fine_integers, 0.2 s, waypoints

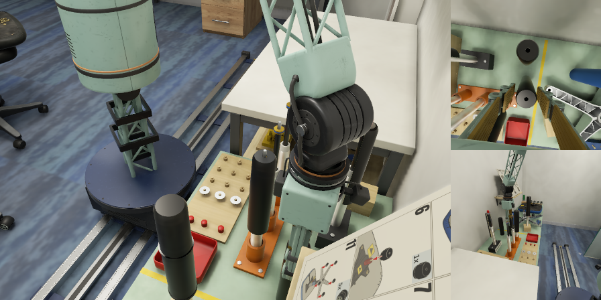R 100 -920 181, 0 0 -100, -78 -63 0, 64. Base. Camera -213 -1197 799, 36 67 -65, 88 -48 0
9970,-91988,18140,-28362,13505,-2,6377,0,0,0

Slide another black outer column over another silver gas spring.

9968,-91962,18136,-28355,13504,-1,2572,10,8,4
